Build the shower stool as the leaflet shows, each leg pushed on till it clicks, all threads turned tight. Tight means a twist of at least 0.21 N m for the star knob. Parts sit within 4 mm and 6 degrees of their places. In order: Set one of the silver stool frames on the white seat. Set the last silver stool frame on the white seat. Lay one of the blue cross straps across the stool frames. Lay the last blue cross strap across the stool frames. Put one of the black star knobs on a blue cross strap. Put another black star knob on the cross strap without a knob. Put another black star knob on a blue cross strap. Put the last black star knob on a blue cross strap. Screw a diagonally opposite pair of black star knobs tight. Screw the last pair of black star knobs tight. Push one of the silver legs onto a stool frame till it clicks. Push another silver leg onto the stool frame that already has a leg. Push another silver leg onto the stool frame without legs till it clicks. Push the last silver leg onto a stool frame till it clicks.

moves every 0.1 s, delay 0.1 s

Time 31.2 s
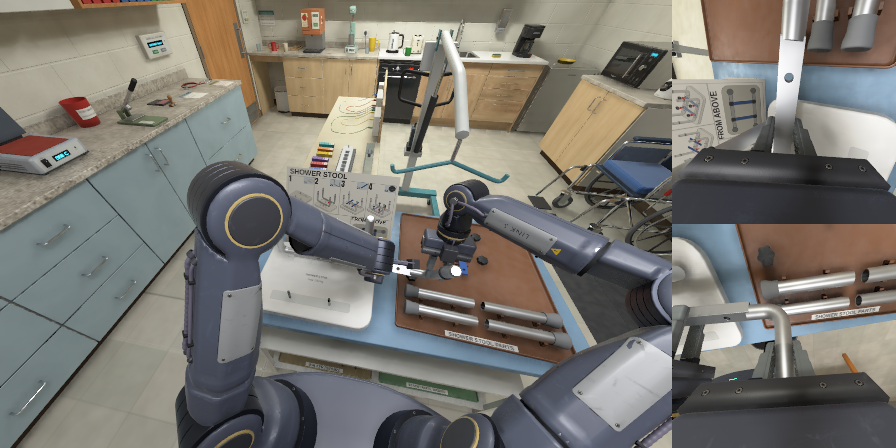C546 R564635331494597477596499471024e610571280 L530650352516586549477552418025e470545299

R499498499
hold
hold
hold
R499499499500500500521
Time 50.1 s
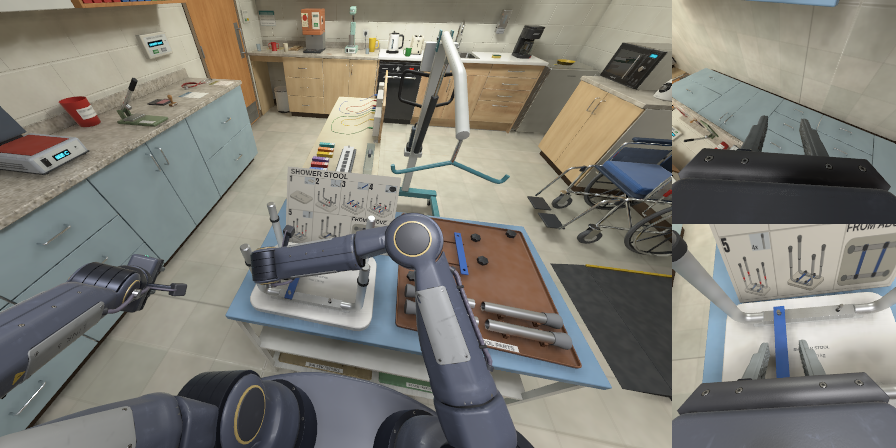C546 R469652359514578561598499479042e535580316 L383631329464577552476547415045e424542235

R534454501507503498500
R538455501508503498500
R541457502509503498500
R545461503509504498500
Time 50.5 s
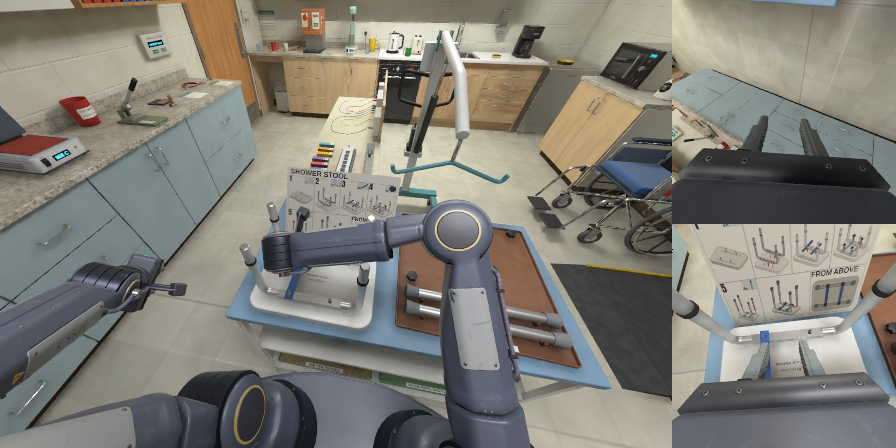C546 R483633359517572567597499476042e547567310 L383631329464577552476547415045e424542235

R546466503508504498500
R549469503508503498500e537482479
R553474503507503498500
R555480504507503498500
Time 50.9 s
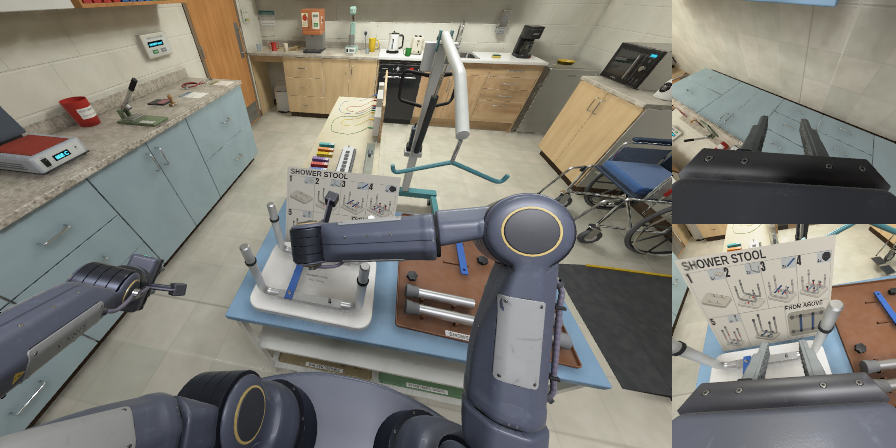C546 R502618361522562575596500471042e562558301 L383631329464577552476547415045e424542235

R555486505506503498500
R555492505505502498500
R557497506504502499500
R557502507504502500500e532496472
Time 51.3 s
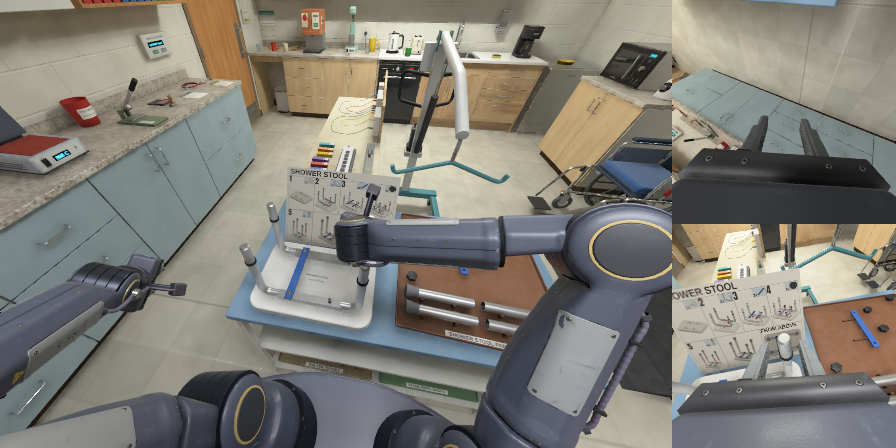C546 R525612363527555579595500468042e577552289 L383631329464577552476547415045e423542235

R555507507503501500500e528499476
R554512507e524501478
R553516508501500499500
R551520508
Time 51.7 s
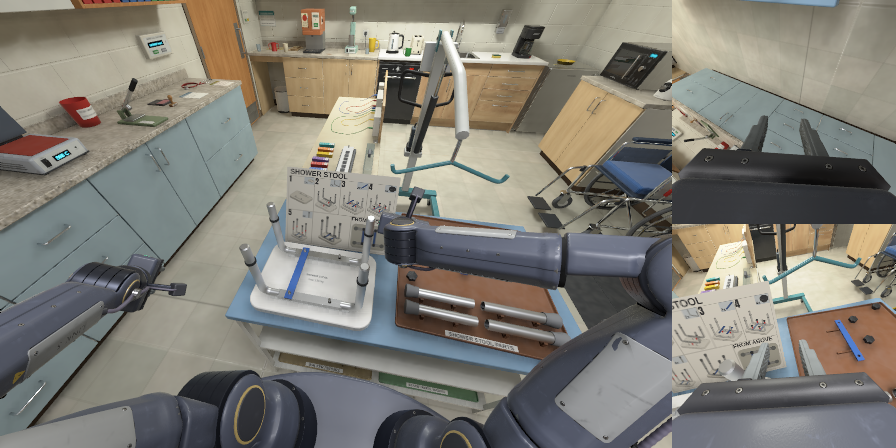C546 R549615366528552581594501466042e589551277 L383630329464577553476547415045e423542235

R550523509500500500500
R549525509499500501500
R547526509498499501500
R546528509497499501500
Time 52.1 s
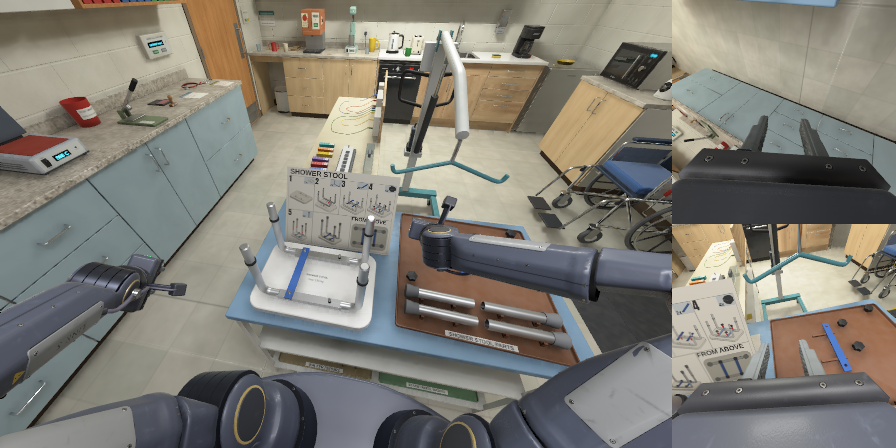C546 R570624370528552581594501466042e597553272 L383630329464577552476547415045e423542235

R545531510496499501500
R543533510495498501500
R542534510495498501500
R541535511494498501500
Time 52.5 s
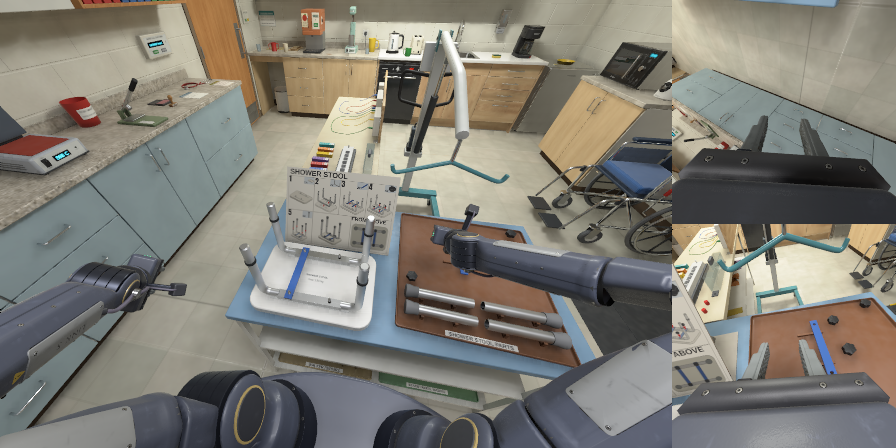C546 R589638375526557578595501468042e604559272 L383630329464577552476547415045e423542235

R540537511493497501500
R538537511493497502500
R537538511493497502500e508521516
R532535510493497502500e503518518
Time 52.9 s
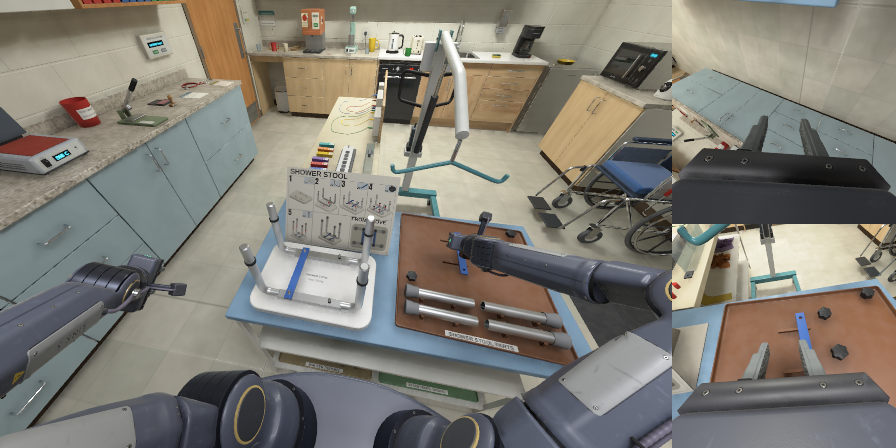C546 R608656380521566572596500473042e610570279 L383630329464577552476547415045e423542235

R526530508494498501500e497513519
R518521506496499501500e494509517
R511513504e496506512
R506507502
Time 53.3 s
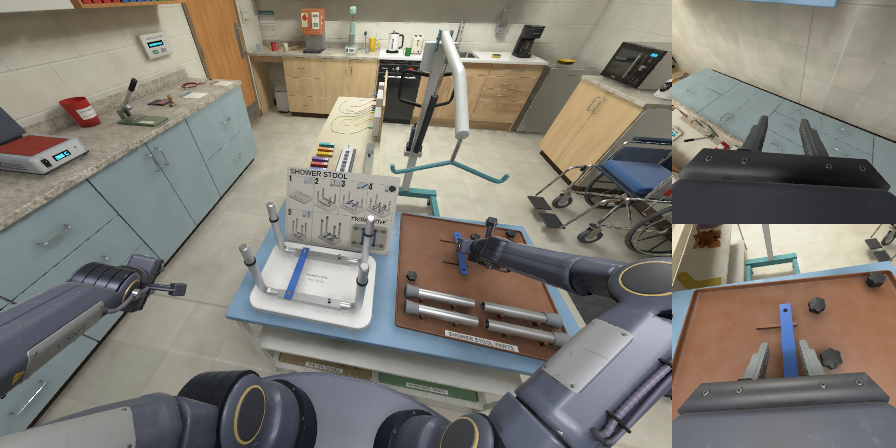C546 R618667383517572568597500475042e609574284 L383630329464577552476547415045e423542235

hold
R500501499
hold
R499499499500499500500
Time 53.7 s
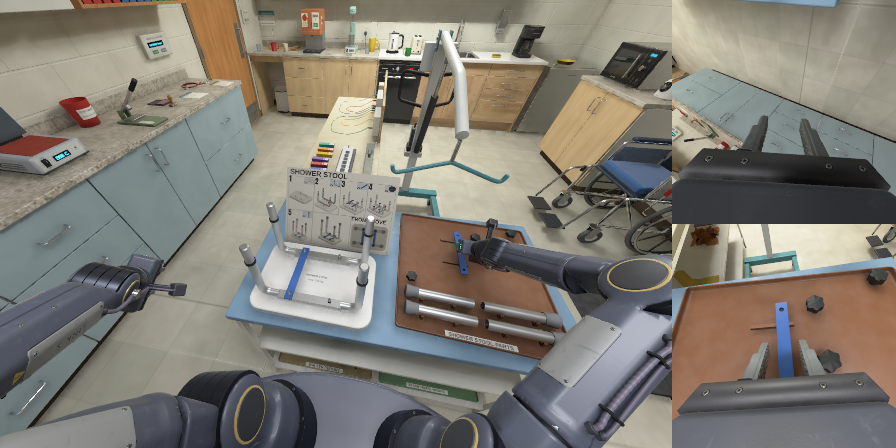C546 R619669384517572567597500475042e609575286 L383630329464577552476547415045e423542235

hold
hold
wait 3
R500500499
R500501498
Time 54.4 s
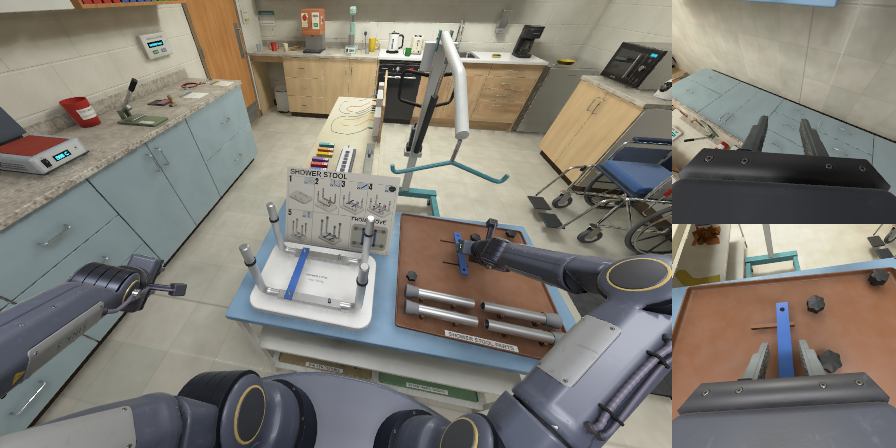C546 R619669384517572567597500476042e609575286 L383630329464577552476547415045e423542235

hold
hold
hold
R500506501
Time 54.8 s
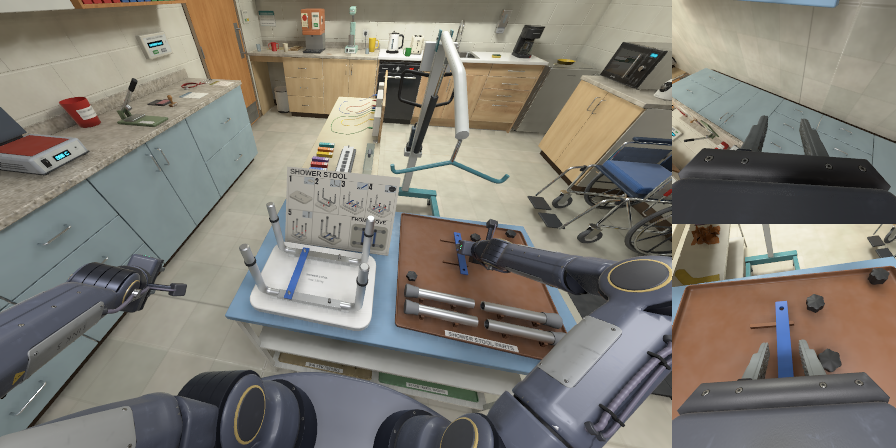C546 R619670384517572567597500476042e609575286 L383630329464577552476547415045e423542235

R500514503
R501518503
R501518503
R500516502
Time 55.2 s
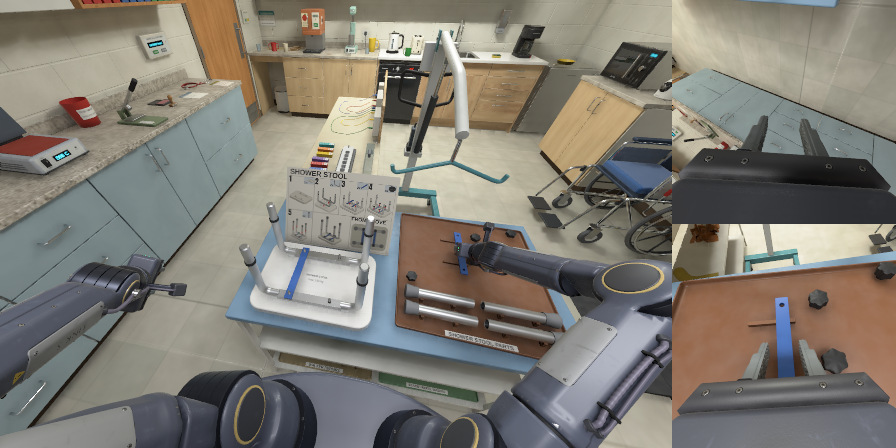C546 R620675385516572567597500476042e612580287 L383630329464577552476547415045e423542235

R500514502
R501507501
hold
R500500499500500500460
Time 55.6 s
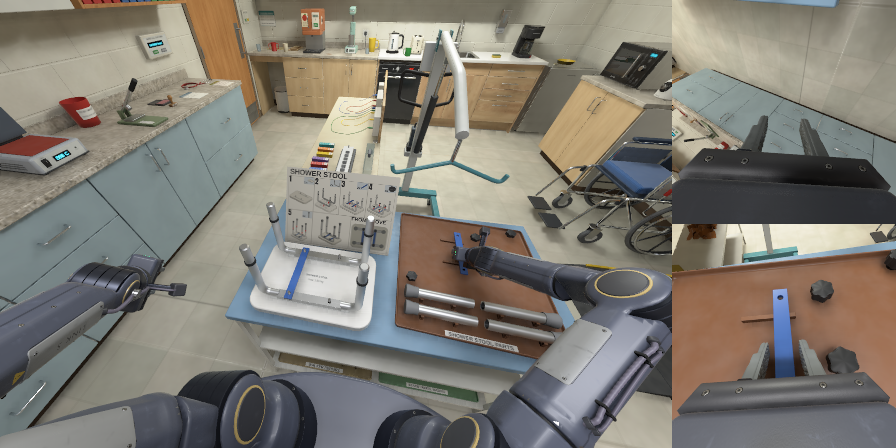C546 R620680386517572567597500476042e614586288 L383630329464577552476547415045e423542235

R500500499500500500460
R500500499500500500460
hold
R499500499500500500469
hold
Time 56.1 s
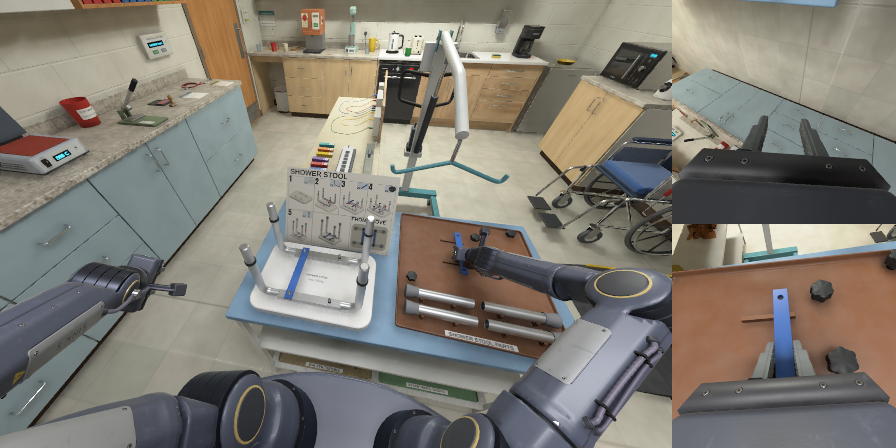C546 R620680386517572567597500476024e614586288 L383631329464577552476547415045e423542236

hold
hold
R499488499
R496474499
R486461499
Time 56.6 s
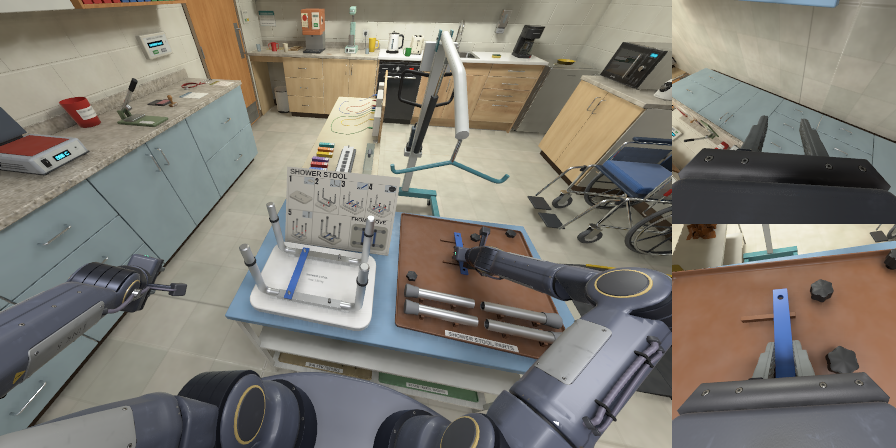C546 R620679386517572567597500476024e613585288 L383630329464577552476547415045e423542235

R475458497
R469456495
R465455494499500500500
R463456494
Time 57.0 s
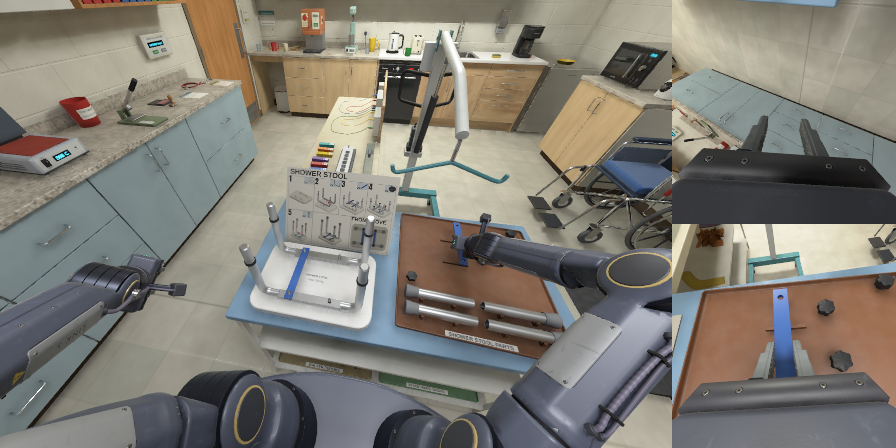C546 R611663385517572567597500476024e605570286 L383630329464577552476547415045e423542235

R461458493
R461460492499500500500
R460461492
R458462491
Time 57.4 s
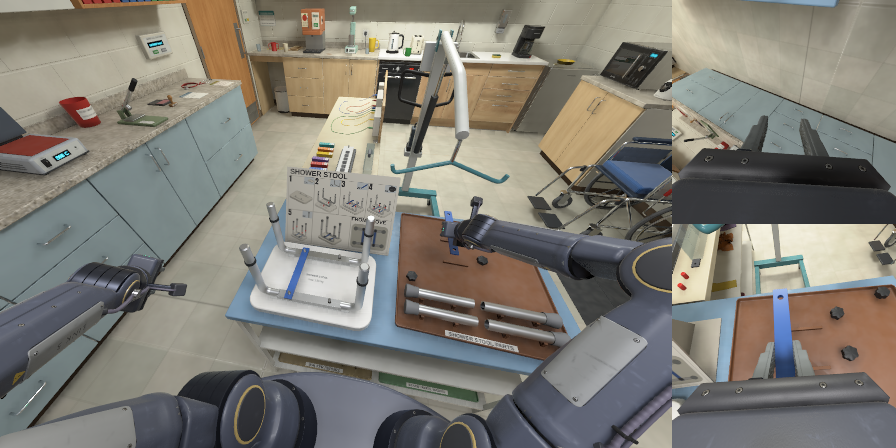C546 R595645383517573566597500476024e597558280 L383630329464577552476547415045e423542235

R457463491
R457465490499500500500
R456468489
R454469488
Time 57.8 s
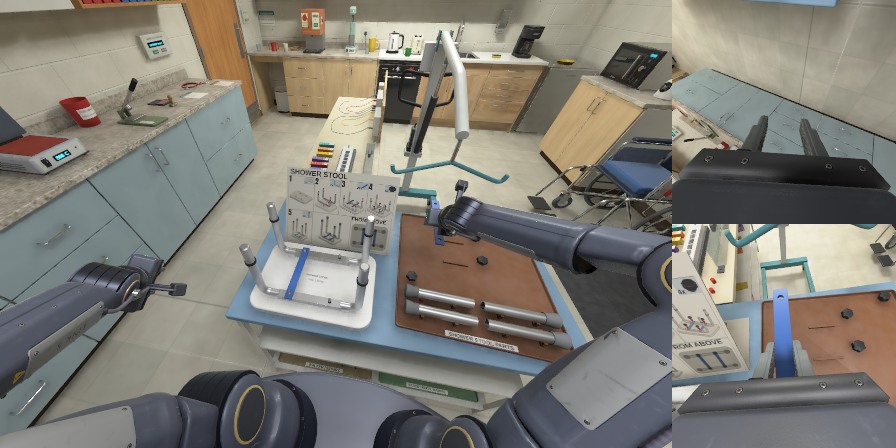C546 R577630379517574566597499476024e591551275 L383631329464577552476547415045e423542235

R454470488500499500500
R453472487
R452475486
R451479485
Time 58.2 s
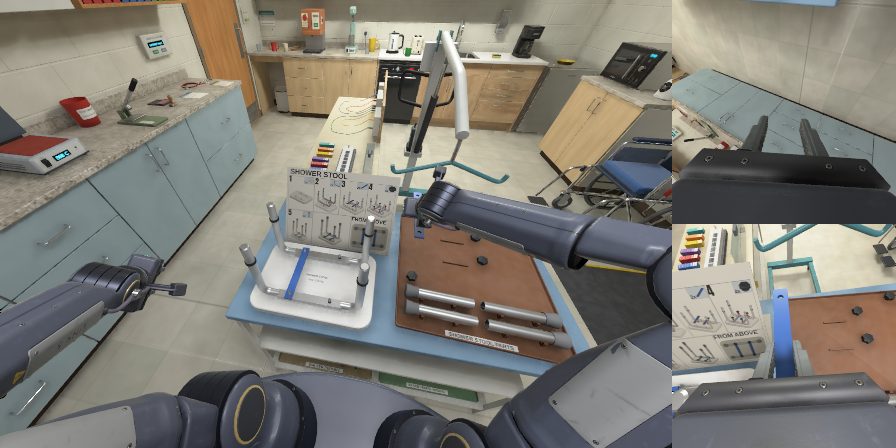C546 R557617375516574565597499477024e584546273 L383631329464577552476547415045e423542236

R450481484499500501500
R449485483
R448489482500499500500e483500512
R448495480
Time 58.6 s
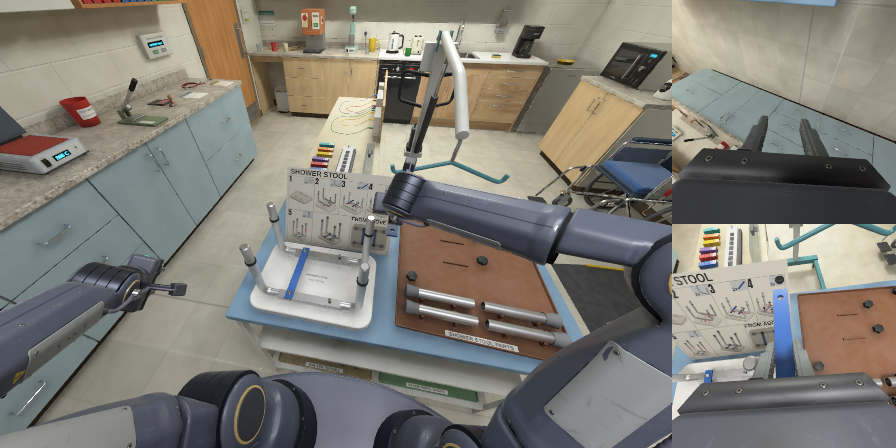C546 R536609368516575565597500476024e578544275 L383631329464577552476547415045e423542235

R448500479
R450508478
R452516477
R459525478501499500500
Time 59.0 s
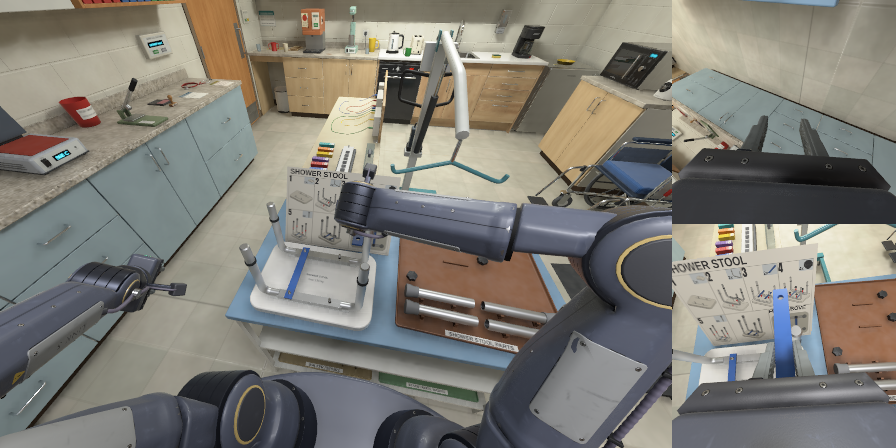C546 R514610360516574565597499477024e568544281 L383630329464577552476547415045e423542235

R462533477
R470540478
R478543480501499501500
R484549481
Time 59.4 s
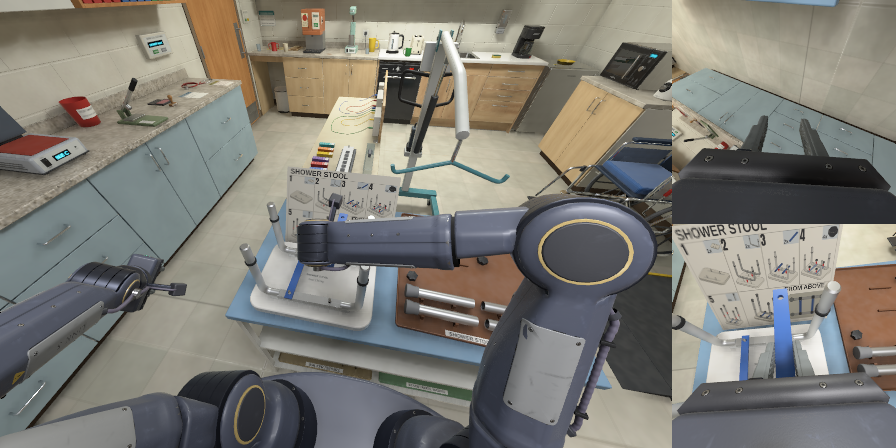C546 R497625350516574566598499478024e553548290 L383630329464577552476547415045e424542235

R491551483
R497553485501500500500e477519522
R502550488
R505543492
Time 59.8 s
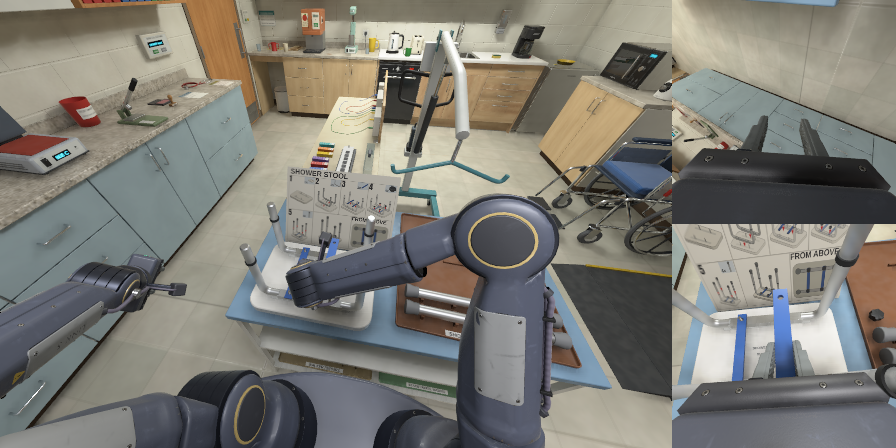C546 R493647344515573567598500479024e543556299 L383630329464577552476547415045e424542235

R506532495500499500500
R505521497
R505514499
R503506500
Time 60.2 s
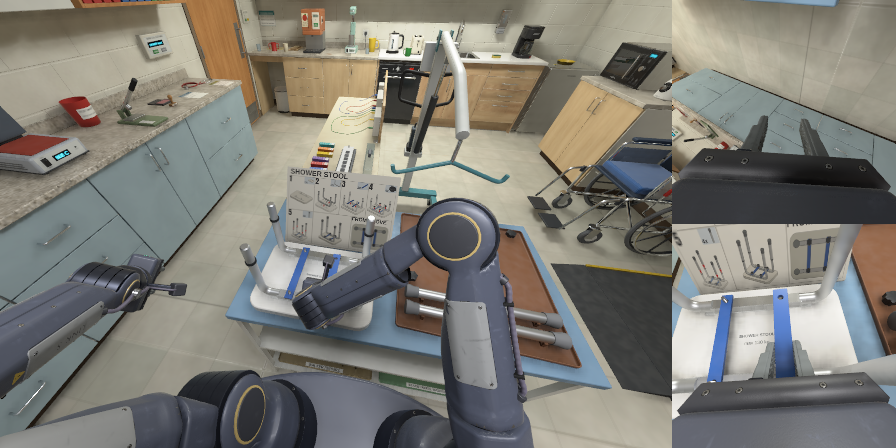C546 R495659342514572567598500479024e540560303 L383630329464577552476547415045e424542235

hold
hold
hold
hold
R501499499
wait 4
R501499499
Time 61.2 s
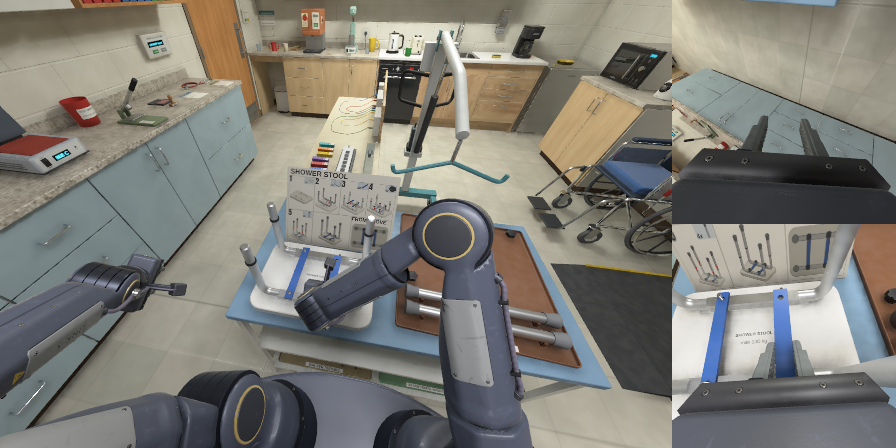C546 R496661343514573567598500479024e540561303 L383630329464577552476547415045e424542235

hold
R502499499
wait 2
R503500510501500500500
R505502520
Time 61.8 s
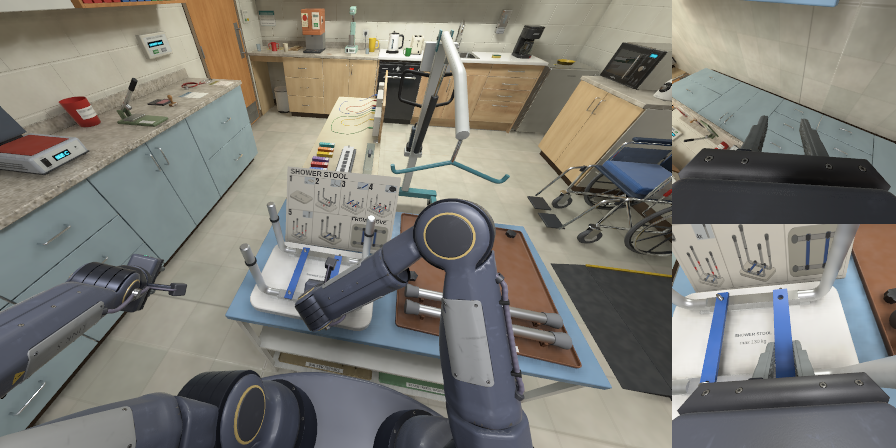C546 R496661343514572567598500479024e540561303 L383630329464577552476547415045e424542235

R506504522501501500500
R505505517
R503505511501500500500
R502506507
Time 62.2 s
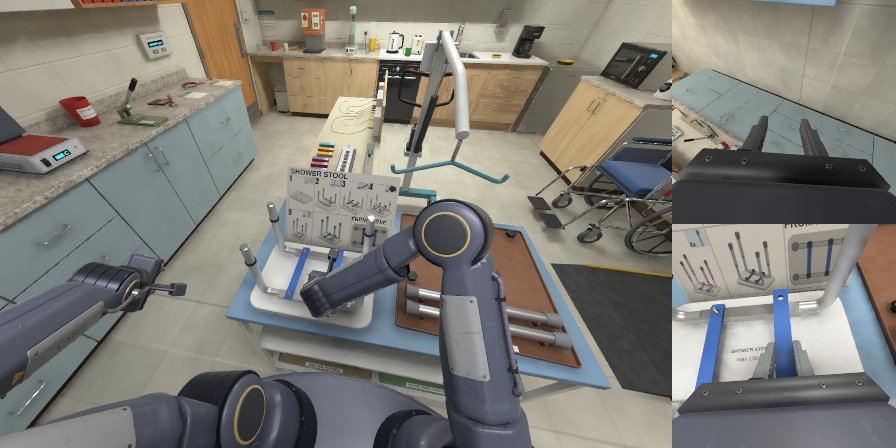C546 R498663352515572568598500478024e541563306 L383631329464577552476547415045e424542235

R502507503
R501509501
R501510499
R501509499
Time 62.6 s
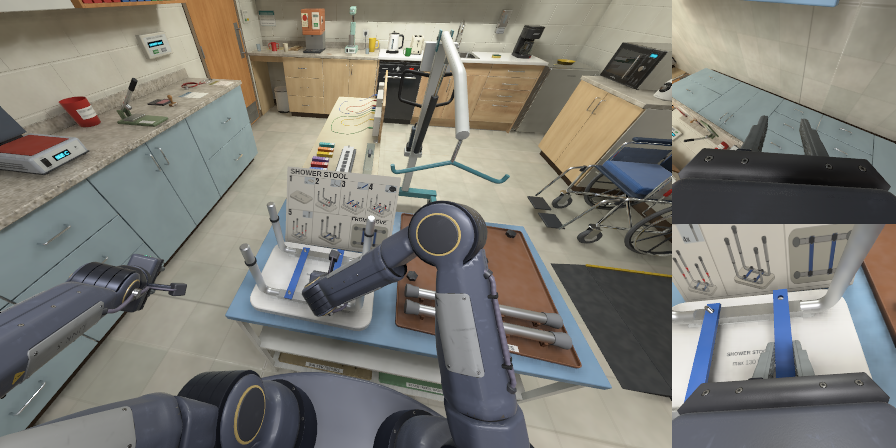C546 R498667353515572568598500479024e541566308 L383630329464577552476547415045e424542235

R501509499
R501509499
R501506499
hold
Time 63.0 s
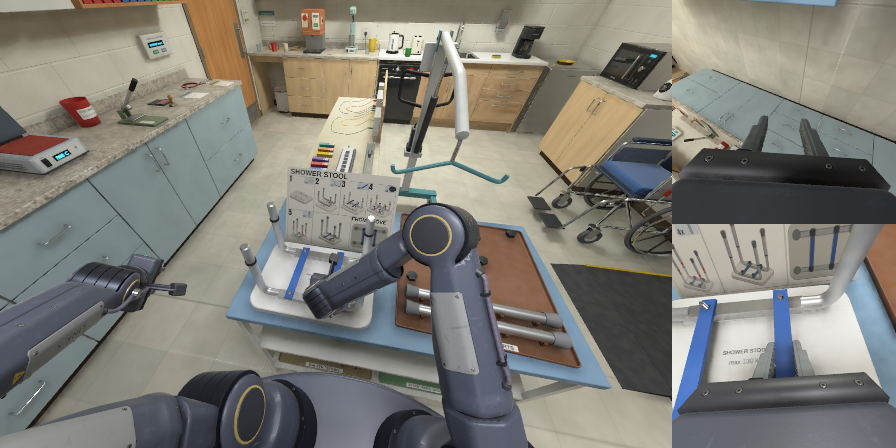C546 R498670354515571569598500479024e539568310 L383630329464577553476547415045e424542236

hold
R501503499
R501501500
R500500500
hold
R499500499
R499500498
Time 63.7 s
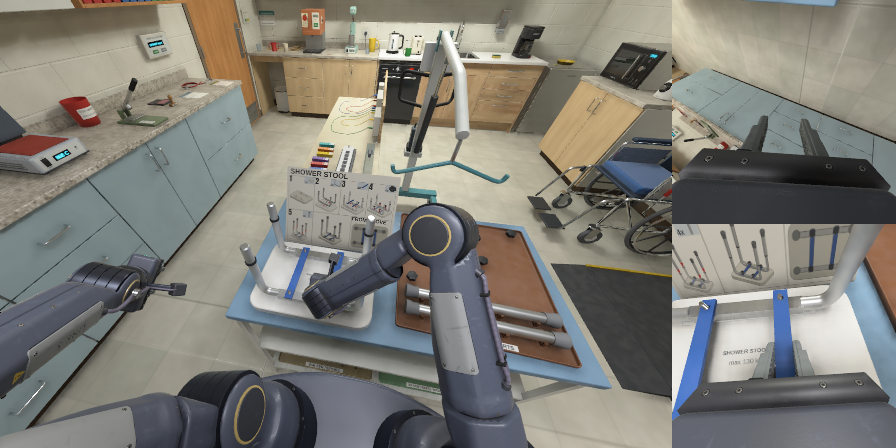C546 R498670353515571569598500478024e539568309 L383630329464577552476547415045e424542235

R500500497
R501500497
R503500498
R503499499
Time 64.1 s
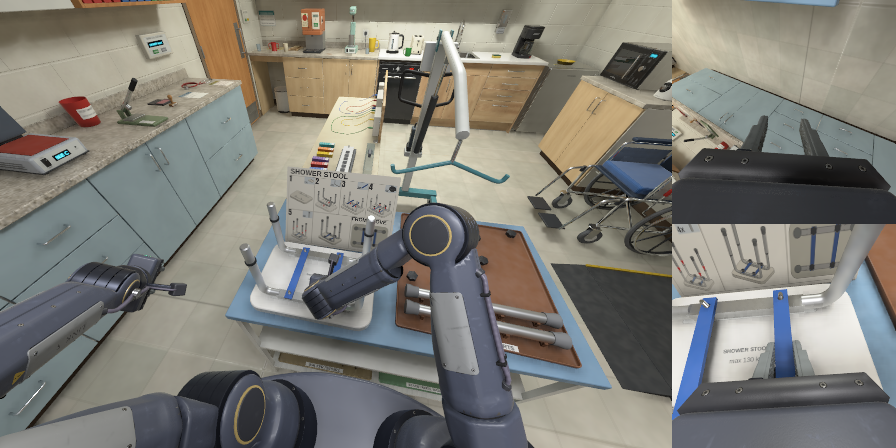C546 R498670353515572568598500479024e539568309 L383630329464577552476547415045e424542235

R502499500
R502499501
R501499501
R501499501
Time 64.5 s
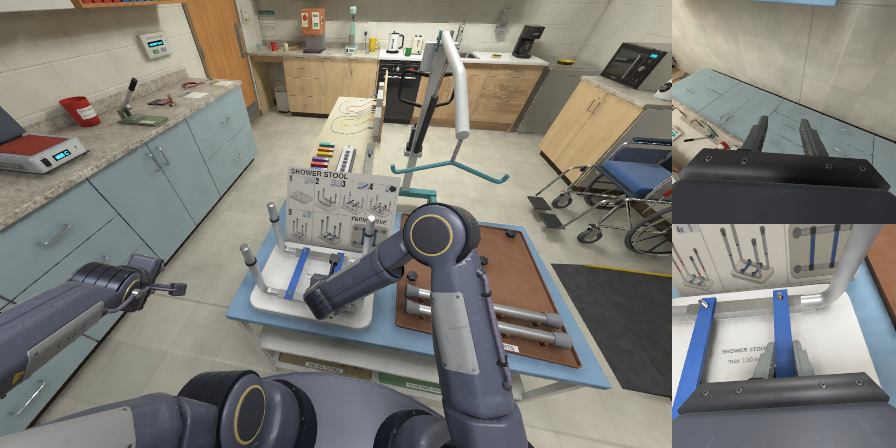C546 R498670353515571568598500479024e540568309 L383630329464577552476547415045e424542235

R500499500
R500499499
R500502499
R501504499
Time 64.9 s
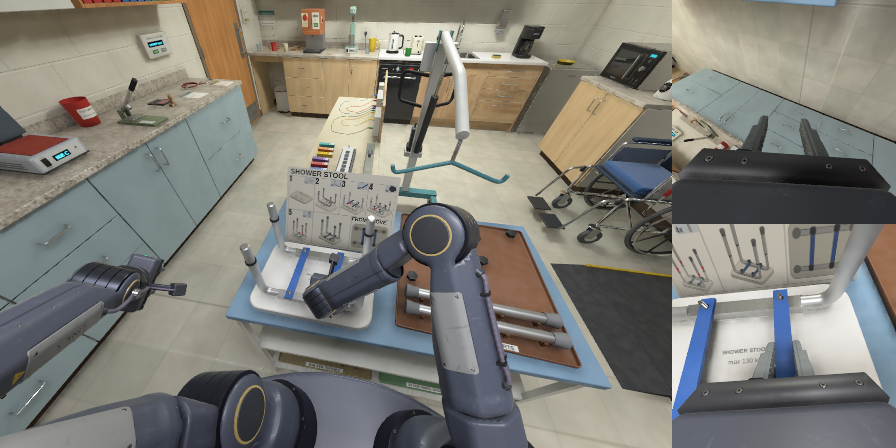C546 R498670353515571568598500479024e539568309 L383630329464577552476547415045e424542235

R501503499
hold
hold
R501500499499500500518
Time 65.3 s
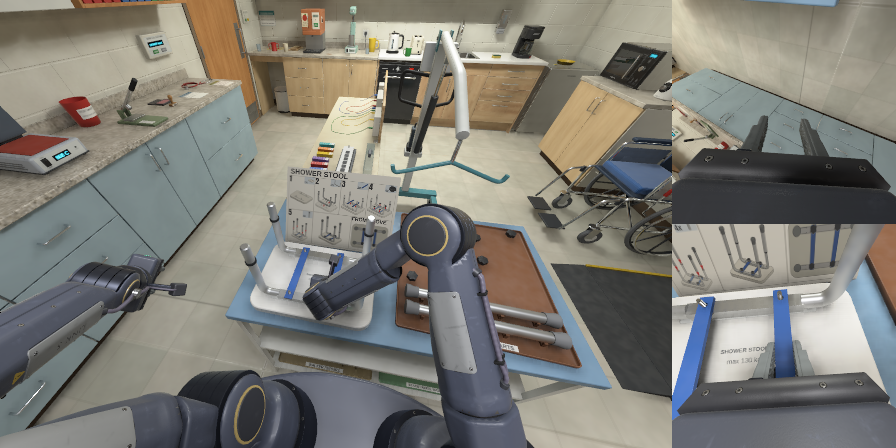C546 R498671353515571569598500479024e539569310 L383630329464577552476547415045e424542235

hold
hold
hold
R500500499
hold
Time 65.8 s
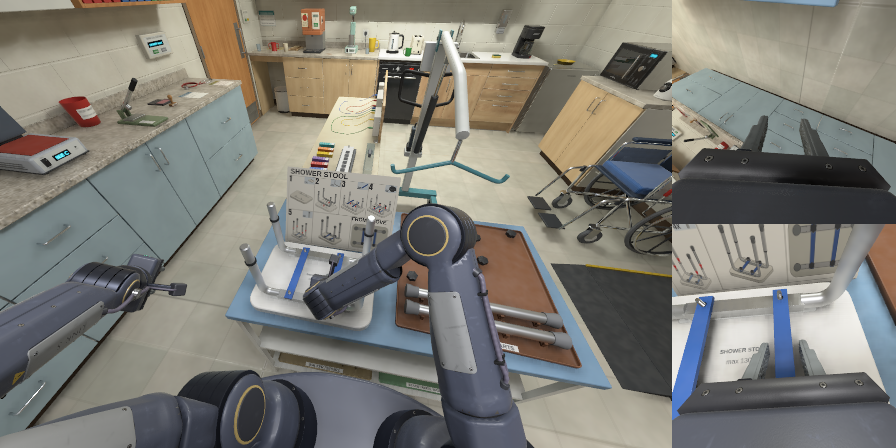C546 R498671353515572568598500479042e539569310 L383631329464577552476547415045e424542235

R500498498
R500488496
R500478494
R499472492
R499469491499500500503
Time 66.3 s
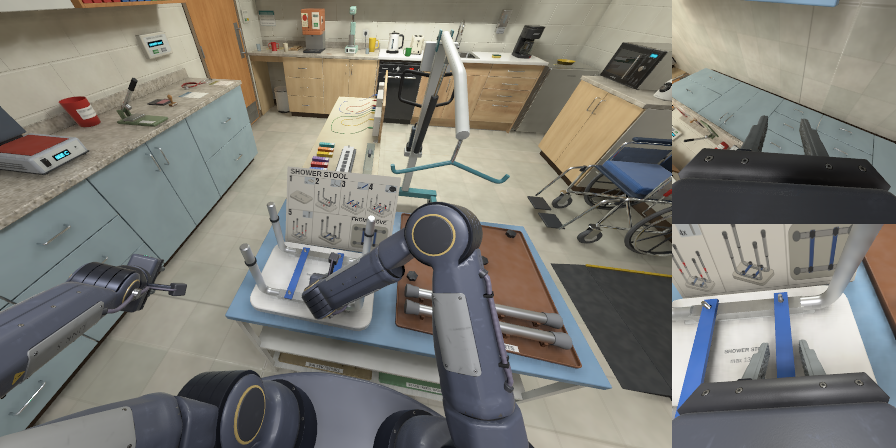C546 R498667352515572568598500479042e540566308 L383631329464577552476547415045e424542235

R499469493497502499500
R498468496495504499500
R498460500492507497500
R501452502489508497500
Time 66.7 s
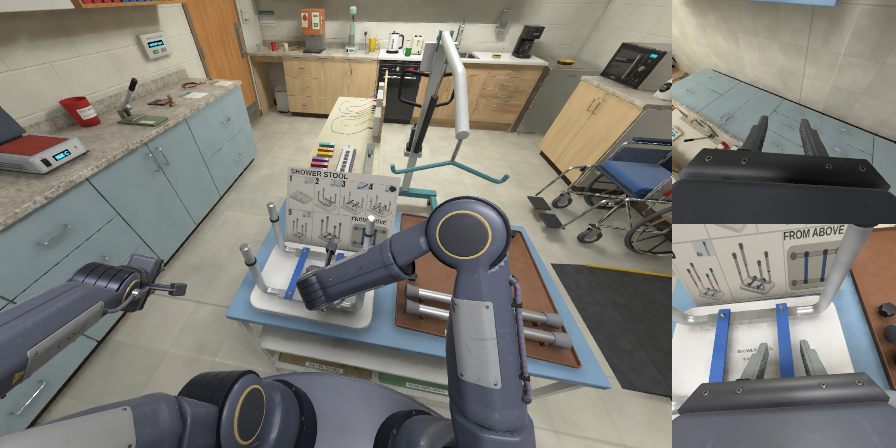C546 R497652350519575564597497475045e545556300 L383631329464577552476547415045e424542235

R507449504488508497500
R516451507489507497500
R528458509491507498500e523493492
R540467509493505499500e529494491
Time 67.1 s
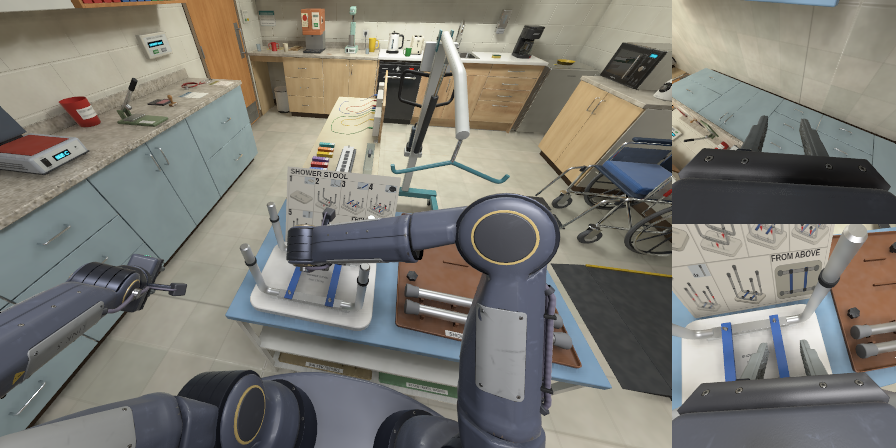C546 R500634352527582550594489467045e550553296 L383630329464577552476547415045e424542235

R549483507495504499500
R553495506496503500500
R553508505
R551516504500499501500
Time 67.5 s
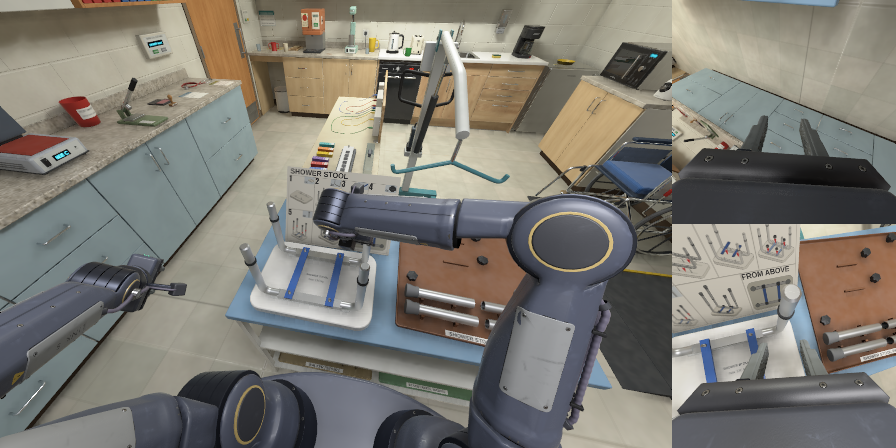C546 R518625355531586540591485462045e563550291 L383630329464577552476547415045e423542235

R550523502502498502500
R547528502503497503500
R543531502504496504500
R540534502505495504500
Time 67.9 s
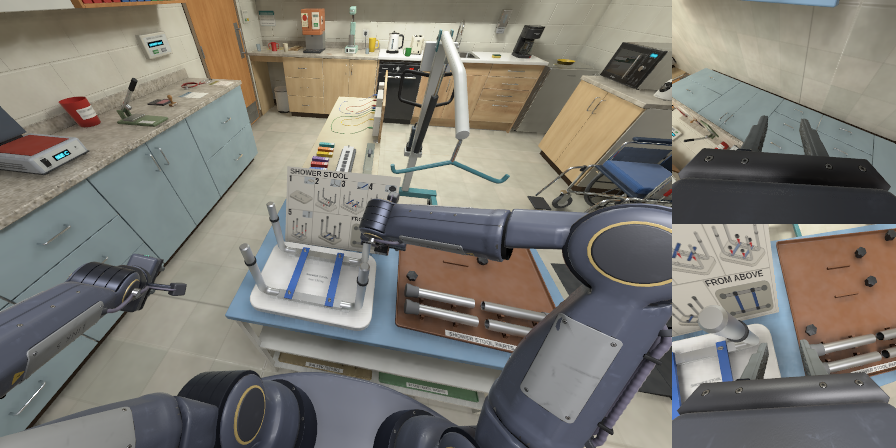C546 R539634357527586543593488464045e575549285 L383630329464577552476547415045e423542235

R537537501506494504500
R535540501506494504500
R531541500505495504500e519514507
R528542500504497503500e519518513
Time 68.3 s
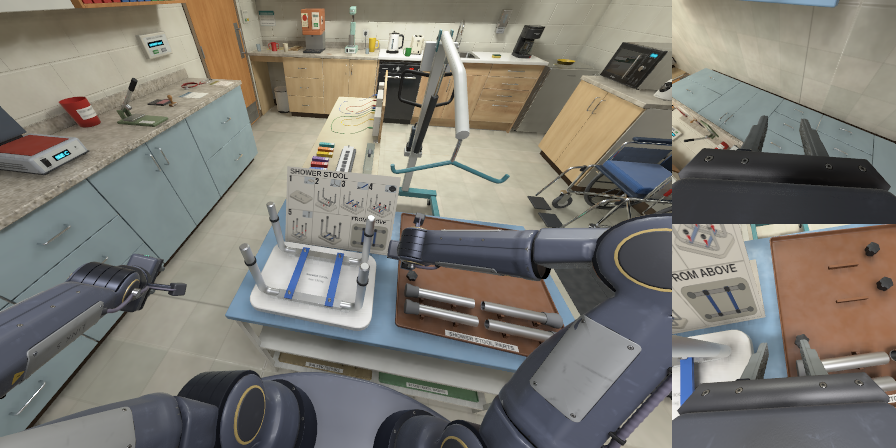C546 R555650358519584551596496471045e584551283 L383630329464577552476547415045e423542235

R521535500502498501500
R514528500501499500500
R509520500
R506513500
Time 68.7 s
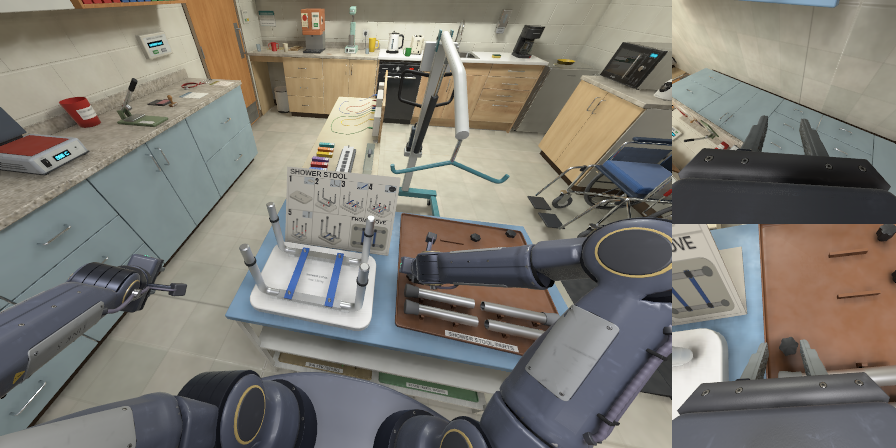C546 R564666358515583555597500474045e590559288 L383631329464577552476547415045e423542235

R503505500
hold
R500499499
hold
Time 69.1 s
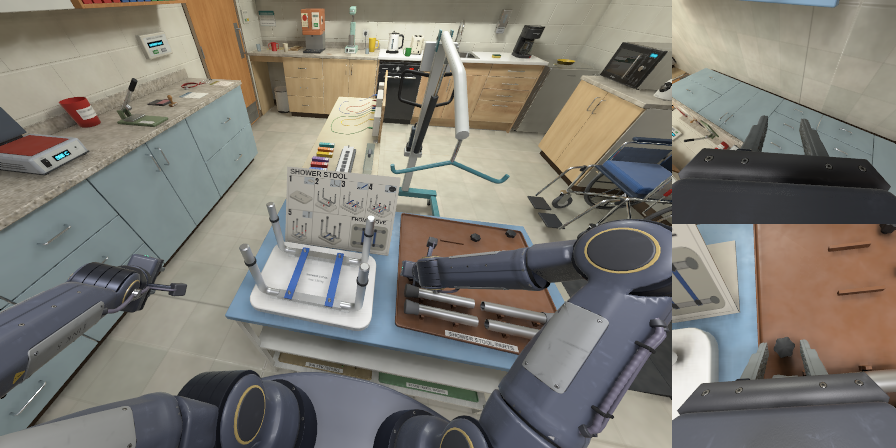C546 R566670358515582555597500474045e592561290 L383631329464577552476547415045e423542235

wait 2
R500506501
R501514502
R501519503
R501518503
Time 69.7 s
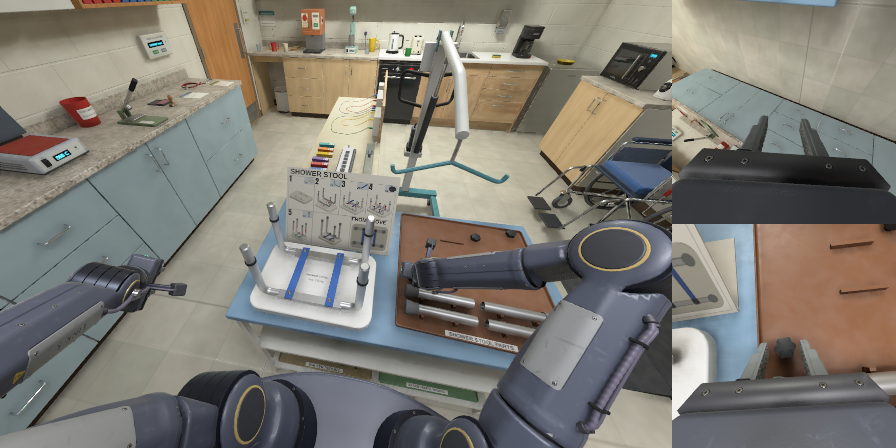C546 R566673359515582555597500474045e592564292 L383631329464577552476547415045e423542235

R500516503
R500513502
R500507501
hold
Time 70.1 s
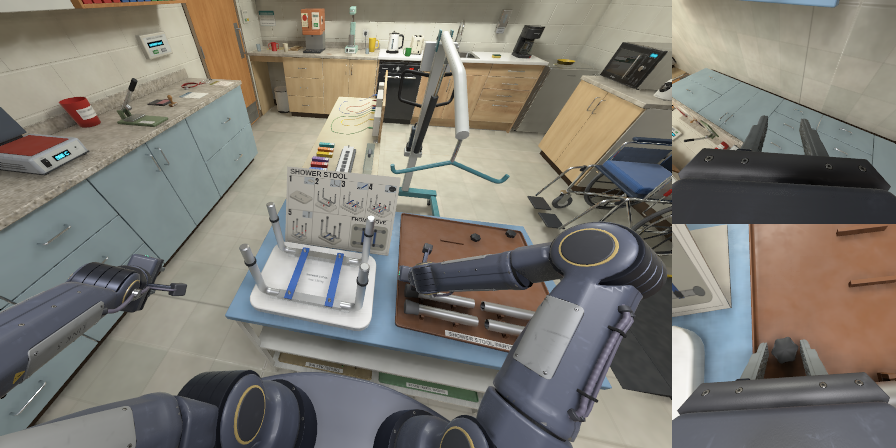C546 R566680360515582555597500474045e594570297 L383631329464577552476547415045e423542235

R500500499
R500500499500500500460
R500500499500500500460
R500499499500500500460
hold
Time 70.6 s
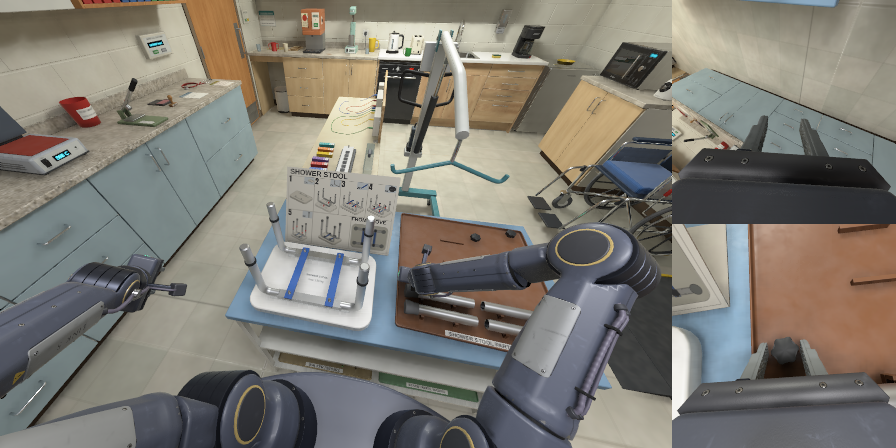C546 R566681361515582555597500474045e594570298 L383631329464577552476547415045e423542235

R500499499500500500463
hold
hold
hold
R499487499
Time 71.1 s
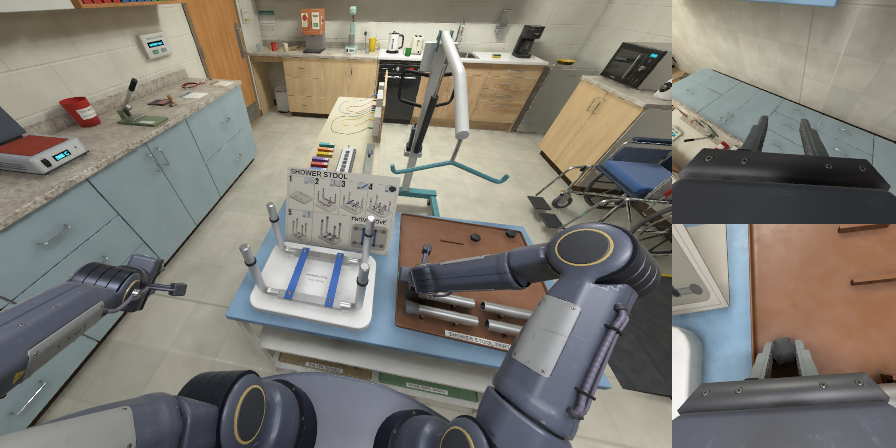C546 R566681361515583554597500474030e594570298 L383631329464577552476547415045e423542235

R496475498
R483466496
R469464495499499500500
R461464494497498501500
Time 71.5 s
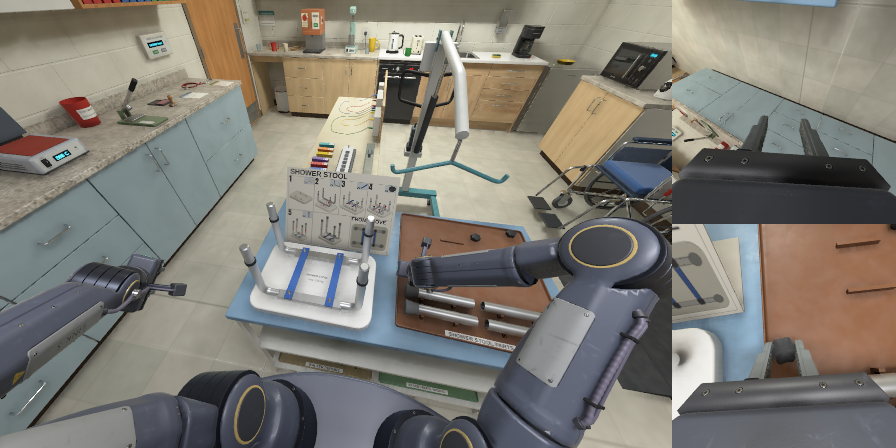C546 R561670360515583555597500474030e590563294 L383630329464577552476547415045e423542235

R458465494494498502500
R455466494491496502500e487488493
R453469494489493503500
R450472495489492504500
